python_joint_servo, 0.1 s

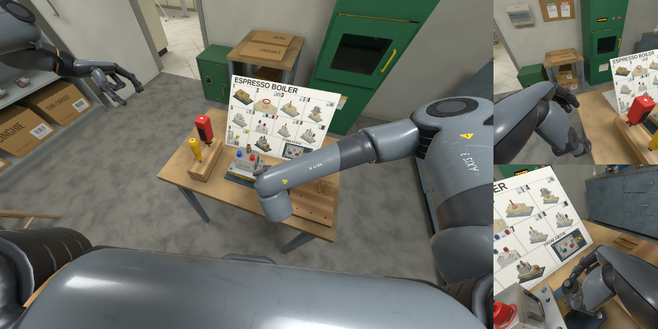R joints 81 41 -105 124 -155 93 20, 455 -62 894, 63 42 -65, 42 -89 -17, 13, tips 16 24 123, 25 64 125, 6 45 64, -14 43 56. L joints 104 98 -112 82 151 -54 -19, 576 434 1114, -10 -49 -87, -98 21 0, 61, tips 17 -8 124, 27 -85 125, 6 -86 124, -13 -40 67. Torso joints 690. Base. Head 5 56. Camera 120 7 1433, 56 5 -83, 9 -100 0
right.servo_j([1.416, 0.720, -1.831, 2.165, -2.705, 1.622, 0.343])
right.gripper.move(0.013)
right.move_thumb(0.016, 0.024, 0.123)
right.move_index(0.025, 0.064, 0.125)
right.move_middle(0.006, 0.045, 0.064)
right.move_ring(-0.014, 0.043, 0.056)
left.servo_j([1.815, 1.708, -1.952, 1.436, 2.639, -0.948, -0.332])
left.gripper.move(0.061)
left.move_thumb(0.017, -0.008, 0.124)
left.move_index(0.027, -0.085, 0.125)
left.move_middle(0.006, -0.086, 0.124)
left.move_ring(-0.013, -0.040, 0.067)
torso.move(0.690)
base.move(0.000, 0.000, 0.000)
head.move(0.093, 0.977)

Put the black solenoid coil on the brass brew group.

right.servo_j([1.416, 0.719, -1.830, 2.162, -2.701, 1.621, 0.340])
right.gripper.move(0.000)
right.move_thumb(0.019, 0.041, 0.120)
right.move_index(0.024, 0.048, 0.120)
left.servo_j([1.814, 1.705, -1.952, 1.433, 2.640, -0.948, -0.333])
left.move_thumb(0.017, -0.008, 0.123)
left.move_ring(-0.013, -0.041, 0.066)
